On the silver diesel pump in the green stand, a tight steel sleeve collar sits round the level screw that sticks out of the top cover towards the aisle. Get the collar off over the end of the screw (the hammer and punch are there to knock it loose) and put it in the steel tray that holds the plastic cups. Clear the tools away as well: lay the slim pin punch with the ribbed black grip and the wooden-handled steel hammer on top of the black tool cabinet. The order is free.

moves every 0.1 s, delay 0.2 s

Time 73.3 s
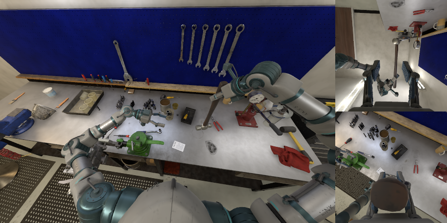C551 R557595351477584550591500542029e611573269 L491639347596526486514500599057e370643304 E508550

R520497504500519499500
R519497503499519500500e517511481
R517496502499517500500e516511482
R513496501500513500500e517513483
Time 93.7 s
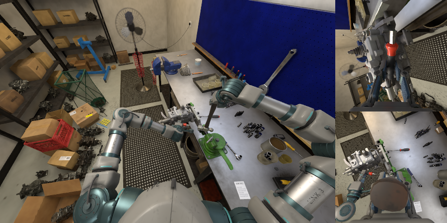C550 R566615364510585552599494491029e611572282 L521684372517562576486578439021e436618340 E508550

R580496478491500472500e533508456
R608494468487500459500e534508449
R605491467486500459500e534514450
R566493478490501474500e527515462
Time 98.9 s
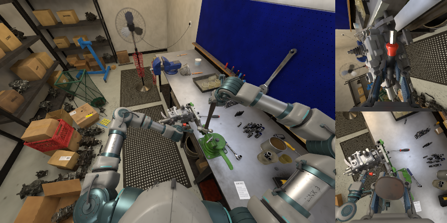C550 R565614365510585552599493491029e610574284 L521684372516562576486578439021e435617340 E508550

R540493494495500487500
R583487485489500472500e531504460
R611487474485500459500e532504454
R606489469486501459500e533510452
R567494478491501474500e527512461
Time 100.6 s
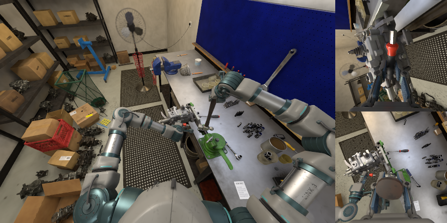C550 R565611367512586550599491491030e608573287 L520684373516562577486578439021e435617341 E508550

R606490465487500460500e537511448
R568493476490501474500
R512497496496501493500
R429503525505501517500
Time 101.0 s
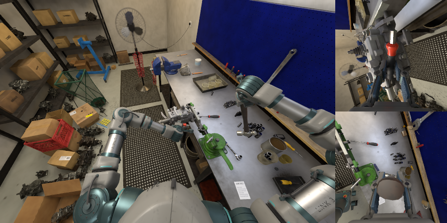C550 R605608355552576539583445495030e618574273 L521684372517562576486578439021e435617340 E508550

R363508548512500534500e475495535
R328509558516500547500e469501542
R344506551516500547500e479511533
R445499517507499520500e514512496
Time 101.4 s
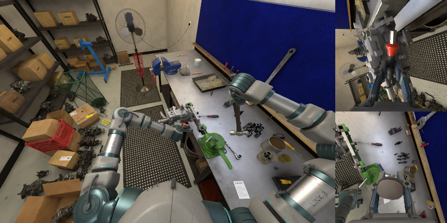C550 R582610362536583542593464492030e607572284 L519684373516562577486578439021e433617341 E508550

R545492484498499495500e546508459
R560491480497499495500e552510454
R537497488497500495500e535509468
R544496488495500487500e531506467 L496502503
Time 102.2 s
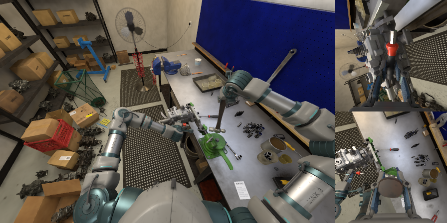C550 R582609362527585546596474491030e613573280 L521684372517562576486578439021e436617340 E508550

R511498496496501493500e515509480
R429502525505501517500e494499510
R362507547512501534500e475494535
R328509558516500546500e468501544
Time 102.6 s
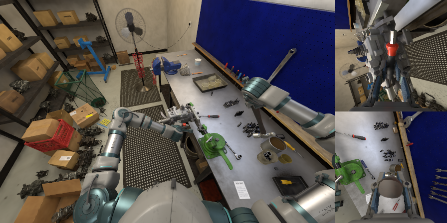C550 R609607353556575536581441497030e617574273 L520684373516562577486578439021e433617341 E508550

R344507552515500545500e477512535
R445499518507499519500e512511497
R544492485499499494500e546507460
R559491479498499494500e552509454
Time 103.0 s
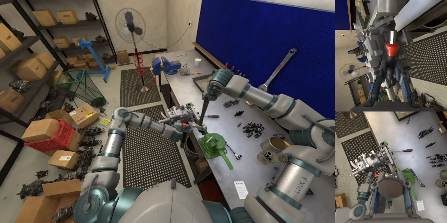C550 R550611372505586552599500489033e600574294 L521684372516562576486578439022e435617340 E508550

R537497488497500495500e534509468
R543496488495500487500e530506467
R576493479491500474500e538506455
R604492468487500462500e540508448 L496501502
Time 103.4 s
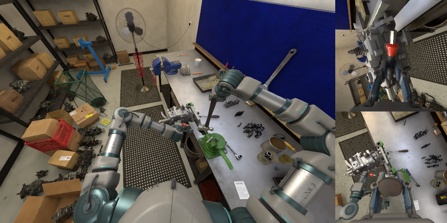C550 R565609367512586550599491490030e607574287 L520684373516562577486578439021e435617341 E508550

R606491465486500459500e538512449
R568493477490500473500e529512461
R511497496497501493500e515508480
R428503525505501518500e494499510
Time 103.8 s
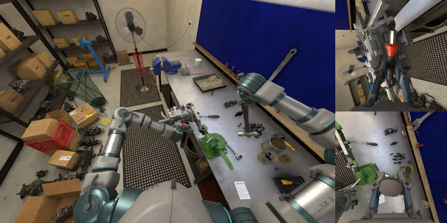C550 R605606355552576538583445496030e618574274 L521684372517562576486578439021e435617340 E508550

R362507547512500534500e474495536
R328508558516500546500e468501544
R344507552515500545500e477511534
R445499518507500519500e511511497
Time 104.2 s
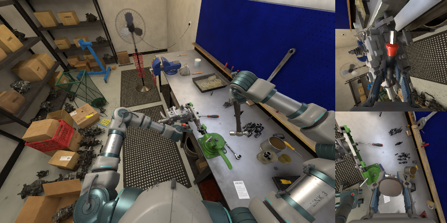C550 R582608362534584543594466492030e608572284 L519684373516562577486578439021e432617341 E508550

R545493485499499493500e545508460
R560491479498499493500e552509455
R537497488497500495500e534508469
R543496488495499487500e530505467
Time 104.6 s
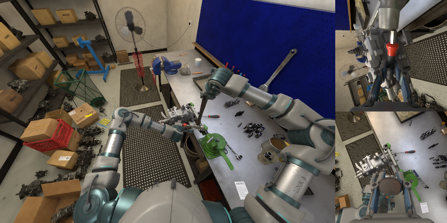C550 R557608369509585552599496490031e606574290 L522684371518562576486578439021e437617339 E509550

R576494479491499474500e537506455
R603491468488500462500e540508448
R606490465487501459500e538512449
R568493477490501473500e529512462
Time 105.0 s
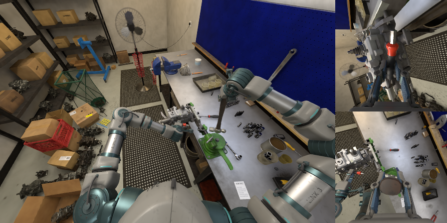C550 R582607362527585546596474492031e613574281 L521684372517562576486578439021e435617340 E508550

R511498496496501493500e515508480
R428503525505501518500e494499510
R362508548512500535500e474496536 L495502503
R328509558516500546500e468502544
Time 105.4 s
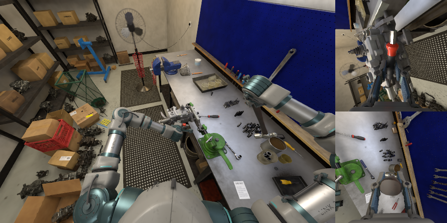C550 R609605353556574536580441497031e617575273 L519684373516562577486578439021e433617341 E508550

R344507552515500545500e477512535
R445499518507499520500e513511496
R545493484498499494500e546507460
R560491479497499494500e552509455
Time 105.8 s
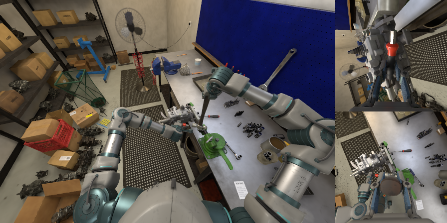C550 R549609372505585552599501489034e600574295 L521684372517562576486578439021e435617340 E508550

R529497491498499497500
hold
R493500505
hold
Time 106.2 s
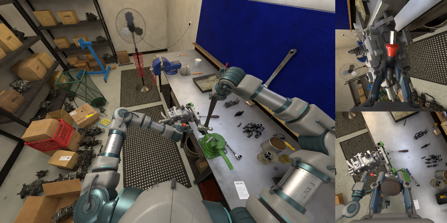C550 R564607367511586550599493491031e607575289 L520684373516562577486578439021e434617341 E508550

hold
hold
hold
R507488499501500501500
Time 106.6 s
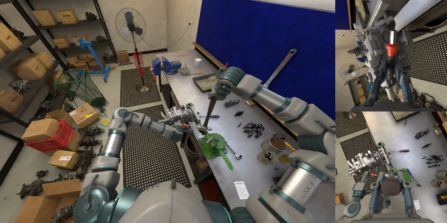C550 R563607367510586550599493491031e607575288 L521684372517562576486578439021e435617340 E508550

R516477497501500502500
R527468497502500503500
R536468500502500503500
R543477511502500503500
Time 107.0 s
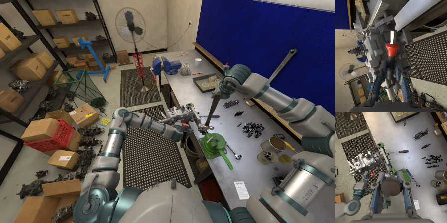C550 R567603366509586551599495491031e610574285 L521684372517562576486578439021e435617340 E508550

R546490522
R546500530e517515487
R545502532e514513491
R544503531e511513495
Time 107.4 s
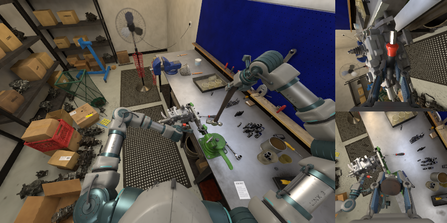C550 R586594370506585552600499491031e614577282 L521684372517562577486578439021e435617340 E508550

R544503530e508513499
R544505530e504512503
R543509530501501500500
R536522526
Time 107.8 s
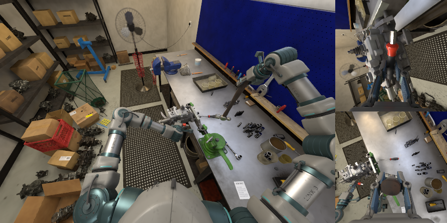C550 R606596383506585552600499491031e612580286 L520684372516562577486578439021e435617340 E508550

R527535521
R515547512
R504553505
R498555502
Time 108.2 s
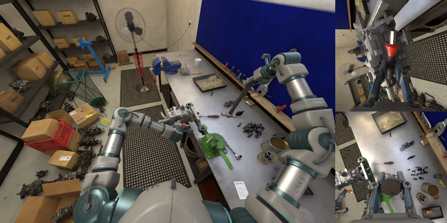C550 R622605393506585552600499490031e610585293 L520684372516562577486578439021e434617340 E508550

R497553501
R497551501
R497548501499500500504
R497545501e515519486
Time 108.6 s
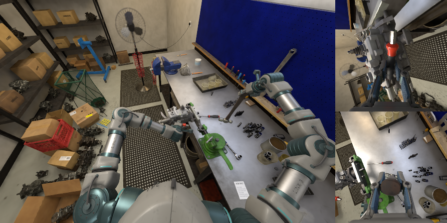C550 R624629394506585553600499490031e617596290 L520684372516562577486578439021e434617340 E508550

R498540501e514518485
R497530500e512513488
R497520500
R497515501
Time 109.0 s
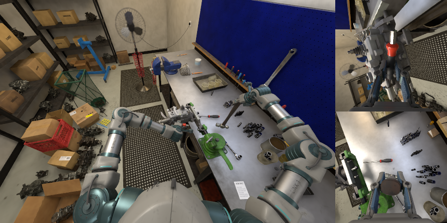C550 R624649394506585553600499490031e620604288 L520684372516562577486578439021e434617340 E508550

R497513501
R498514501
R498521501
R499528502
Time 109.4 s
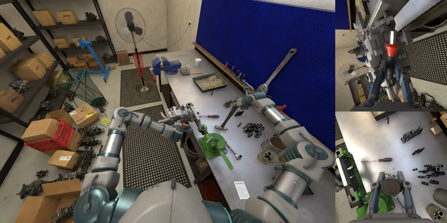C550 R624655394506585553600499490031e621605289 L520684372517562576486578439021e434617340 E508550

R500533502
R500534503
R501536503
R501535503
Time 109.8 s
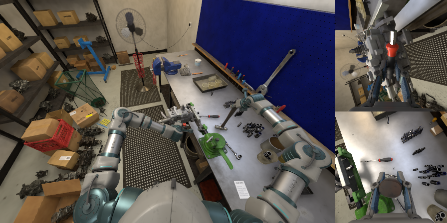C550 R625658395506584554600499490031e622607291 L521684373517562577486579440021e436617342 E508550

R500533502
R499528502
R499526502499500500490
R500514501
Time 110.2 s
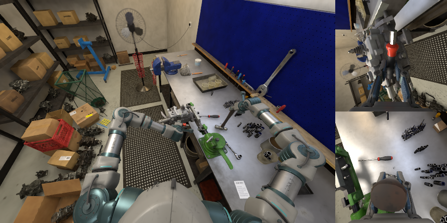C550 R625666396506585553600499490029e621611292 L521684373516562577486579440021e436617342 E508550

R500501501
R499481501
R498458501
R495440502
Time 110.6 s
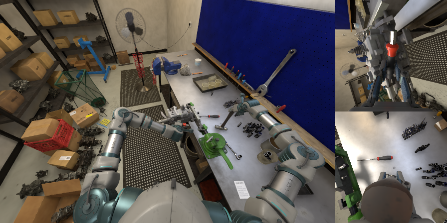C550 R625669395505584554600500490028e622612290 L521684373516562577486578440021e436617341 E508550

R494439500
R495441500e506480487
R497443501e504480488
R497443502e502481490
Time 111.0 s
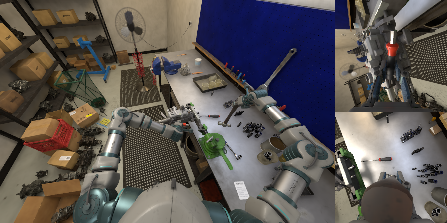C550 R624649394506586551600499490028e620604289 L520684372517562576486578439021e434617340 E508550

R495445501e501483491
R487447495e505483486
R477453488e510485478
R466466480501499499500e516488472
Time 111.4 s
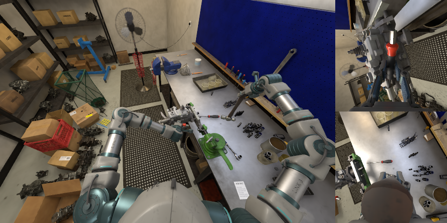C550 R624625393506586551599499490028e616594290 L520684372517562577486578439021e434617340 E508550

R458479474500499499500e520493468
R454489471499500498500e521497468
R453492471e519498471
R452494471499500499500e516499473
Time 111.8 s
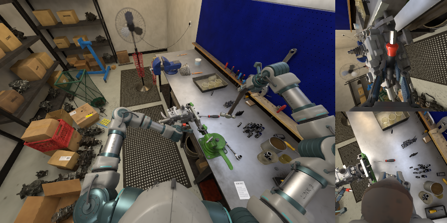C550 R614611387507585553600498490028e617586285 L520684372517562577486578440021e434617340 E508550

R452495470498500499500e514498475
R452495471498499498500e512497477
R452496473499499498500
R455505480499500498500
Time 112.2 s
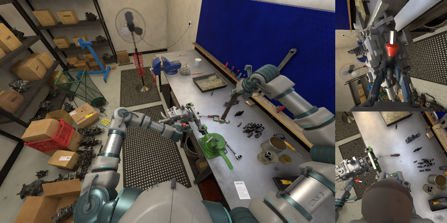C550 R593607372509585552599495490028e618582280 L520684372517562577486578440021e434617340 E508550

R458514489
R464522499499500499500
R471526505
R478523507
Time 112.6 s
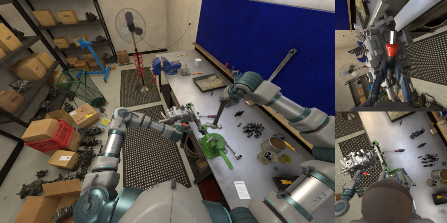C550 R575609362511585552599493490028e616579281 L520684372517562577486578440021e434617340 E508550

R484518506
R490509504
hold
hold
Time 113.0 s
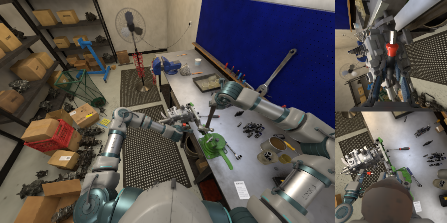C550 R565619363511585552599493490028e613581286 L520684372516562577486578439021e435617340 E508550

hold
hold
hold
R497499502
R496499502
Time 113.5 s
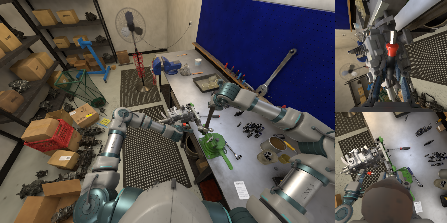C550 R564620364511585551599493491028e613581287 L520684372517562577486578439021e435617340 E508550

R496499502499500499500
Re515502482
hold
hold
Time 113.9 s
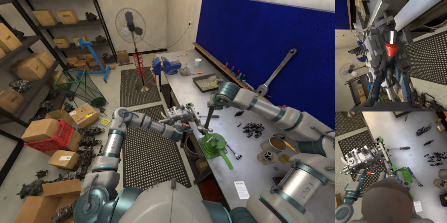C550 R564620364511586550599493491028e612581287 L520684372517562577486578439021e435617340 E508550

R538494490496500486500
R579489478491500472500e534504454
R607488468487500460500e536505447
R604490467486500459500e535511448
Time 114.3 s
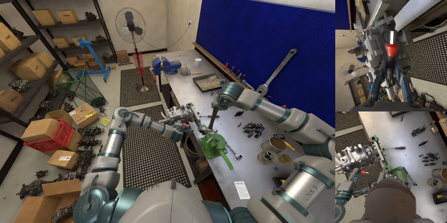C550 R570619362516585550599487491028e615580284 L521684372517562576486578439021e436617340 E508550

R566494479490501474500e528514459
R510498496496502494500e515510479
R429502524506501518500e494499511
R362507547512500534500e474494538
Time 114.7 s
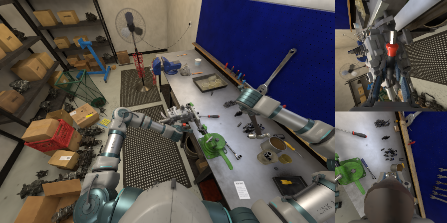C550 R609616350558573536579438497028e621580272 L520684373516562577486578439021e434617341 E508550

R329509558516500546500e466501547
R344508552516499547500e476513536
R445498518507499521500e513512496
R542491485499498496490e547508457
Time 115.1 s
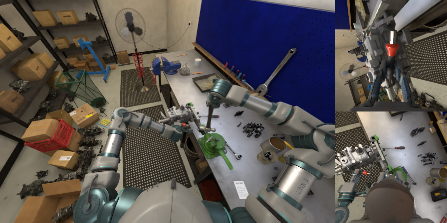C550 R554620367512586550599493490028e606578291 L520684372517562576486578439021e434617340 E508550

R558491480498499496490e554510451
R536498488497499496490e536510466
R544496488495499488490e532507464
R577494479492500474490e539507451 L495503503
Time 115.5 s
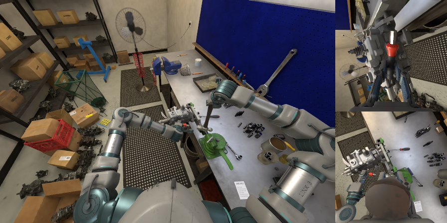C550 R563618365512585551599491490028e610579289 L520684372517562577486578440021e435617341 E508550

R603492468488500462500e540509445
R605490465486500460500e537513446
R567493477490501475500e528514459
R510497496496502495500e515509479
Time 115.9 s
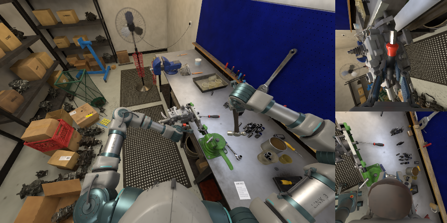C550 R598615354548578541586450495028e619579278 L521684372517562577486578440021e435617340 E508550

R429503525505501517500e493498512
R362507548512500534500e473494539
R328509558517500546500e466501547
R344507552516500546500e476513537
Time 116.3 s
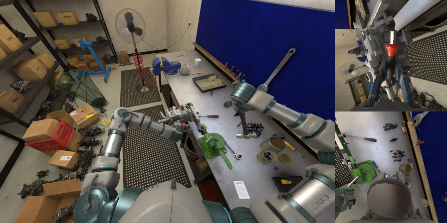C550 R598615354549578538586449495028e616579278 L519684373516562577486578439021e432617341 E508550

R445499517507499520500e511512497
R542492484498498495490e546507457
R558491480498499495490e553509451
R536497489498499496490
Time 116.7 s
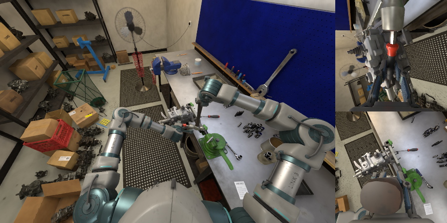C550 R552618368509585552599496489028e603579296 L522684371518562576486578439021e436617339 E508550

R544496488495499488490
R576494479491500475490
R603491468488500462500e540508445
R605490466487500460500e537511445
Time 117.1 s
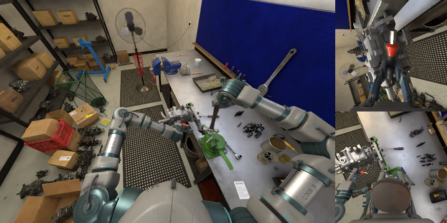C550 R575616361522585548597479491029e613580286 L520684372517562576486578439021e435617340 E508550

R567493477490501474500e528512458
R510498496496502494500
R428502526505501518500
R362507548512500535500e473495539
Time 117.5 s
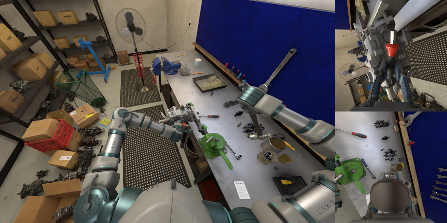C550 R609613350558572537579438497029e622581273 L520684372517562577486578440021e434617341 E508550

R328509558516500546500e466501546
R344507552516500546500e475512536
R445499518507499520500e511511497
R543492485499498494490e546507458
